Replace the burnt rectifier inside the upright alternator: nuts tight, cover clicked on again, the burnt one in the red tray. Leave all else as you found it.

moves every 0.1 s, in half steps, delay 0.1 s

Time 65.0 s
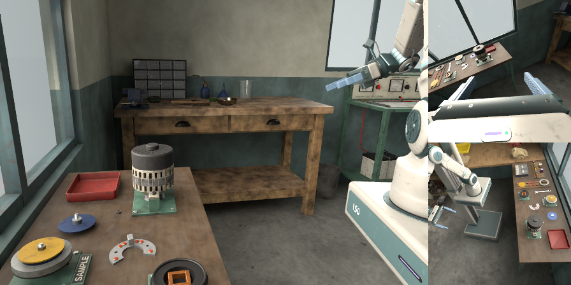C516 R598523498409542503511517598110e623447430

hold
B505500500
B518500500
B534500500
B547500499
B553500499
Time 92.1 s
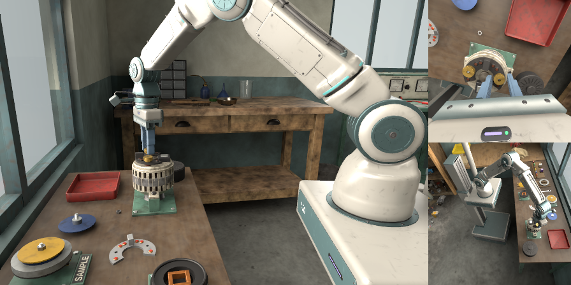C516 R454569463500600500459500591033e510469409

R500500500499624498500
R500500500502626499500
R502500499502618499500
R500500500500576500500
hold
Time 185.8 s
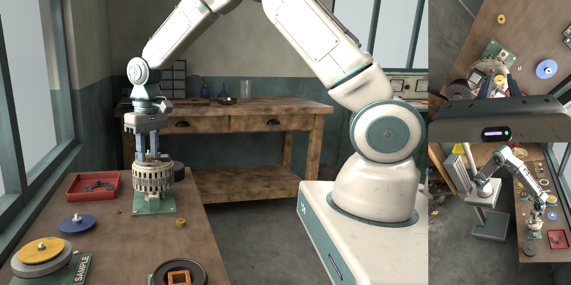C516 R457570446500600500446500416032e521460413

R500500500500378500500
R500500500500378500500
R500500500500378500500
R502500499501378502500
R502500499501378502500
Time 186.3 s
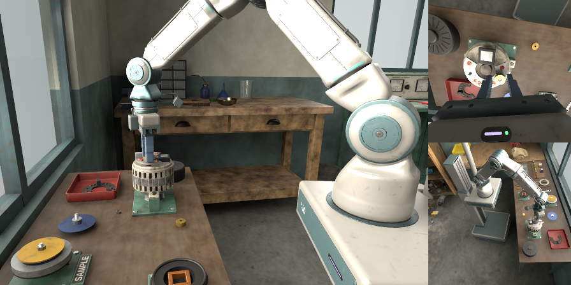C516 R457570446500600500559500419032e526461423

R500500500500378500500
R498500501500376500500
R500500500500376500500
R502500499500378500500
R500500500500378500500
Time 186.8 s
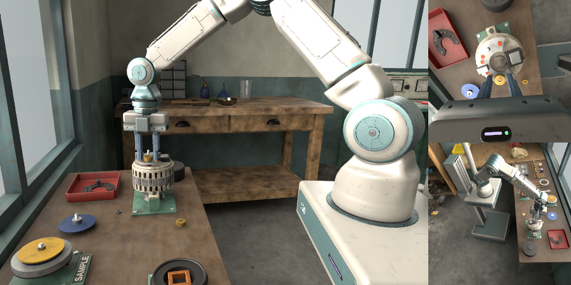C516 R457570446500600500600500505032e529463430

R500500500501386502500
R500500500501426502500
hold
R500500500500496500500
hold
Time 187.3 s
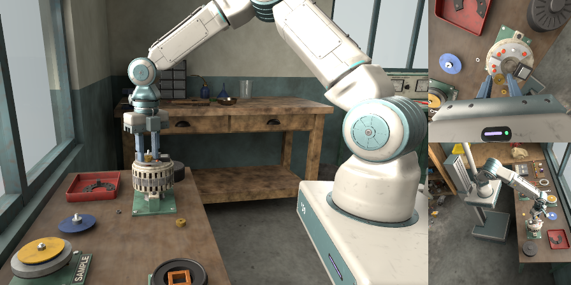C516 R457570446500600500576500565032e532465436

R500500500500502500467
R500500500500506500500
R501498502499518498500
R501498502499556498500
R501498502500596500500
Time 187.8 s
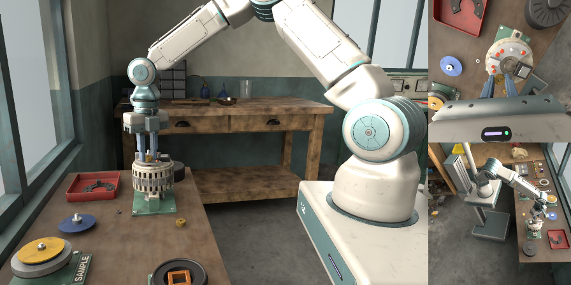C516 R457570446500600500582500558022e532465436

R500498500500618500500
R500498500500624500500
R500498500500624500500
R500498500500622500500
R500498500500622500500
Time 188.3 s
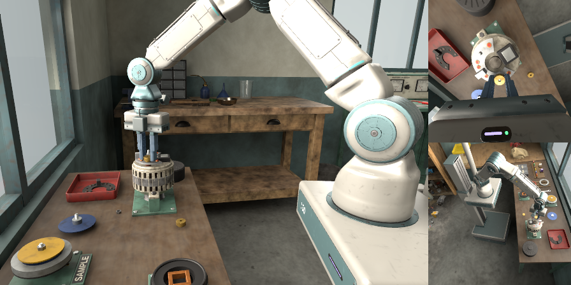C516 R457570446500600500591500458022e528462427

R500498500499622498500
R500498500499622498500
R500498500499622498500
R500498500499622498500
R498498501499622498500
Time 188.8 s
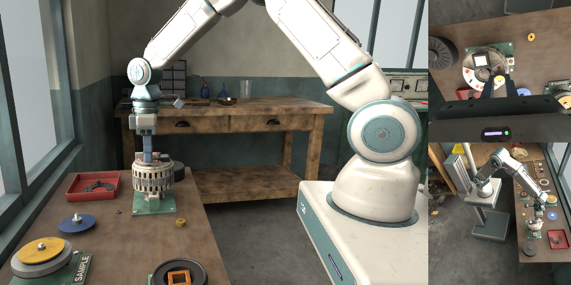C516 R457570446500600500494500400022e523460416

R498498501499622498500
R499498503500622500500
R499498503500624500500
R499498503500624500500e488502474
R499498503500622500500
